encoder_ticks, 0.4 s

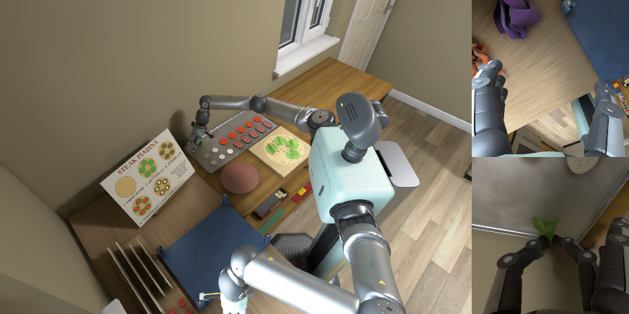R joints 68 51 -66 48 -69 -20 18, 653 -560 65, 23 -14 -96, 48 87 -1, 0, tips 0 -11 145, 23 88 141, 0 7 147, -23 82 143. L joints -24 130 24 118 -67 29 -129, 451 368 296, 0 0 -100, 0 -100 0, 126, tips 0 76 145, 23 -74 147, 0 -74 147, -23 -74 147. Torso joints 802. Base. Camera 457 542 1216, -2 -64 -77, -100 3 1
2817,2629,1293,2593,1258,1822,2249,0,0,-11,145,23,88,141,0,7,147,-23,82,143,1777,3530,2325,3387,1290,2379,579,126,0,76,145,23,-74,147,0,-74,147,-23,-74,147,802,0,0,2048

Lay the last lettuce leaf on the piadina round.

2765,2783,1332,2894,1159,1828,2510,0,0,-3,142,23,92,138,0,-5,142,-23,83,143,1776,3530,2325,3386,1290,2379,578,126,0,76,145,23,-74,147,0,-74,147,-23,-74,147,802,0,0,2048
